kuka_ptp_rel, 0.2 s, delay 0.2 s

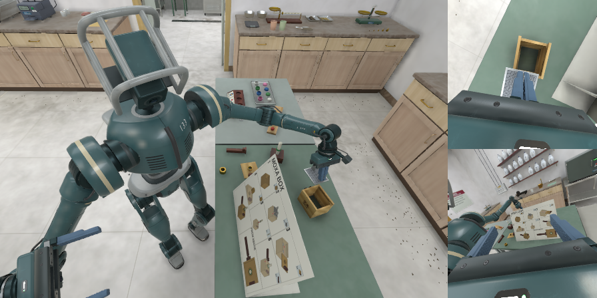R joints 9 47 43 118 -49 87 -18, 328 -307 427, 34 94 -7, 91 -35 -21, 110. L joints 37 58 -18 83 -112 91 -22, 517 458 155, 29 -15 -94, -44 -90 0, 1. Torso joints 461. Base. Camera 582 -217 894, -47 48 -74, 70 71 2

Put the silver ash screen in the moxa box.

L: PTP_REL {A1 1.35, A2 -2.31, A3 -1.65, A4 -1.27, A5 -1.74, A6 -0.80, A7 0.92}
L: GRIP(0.3)
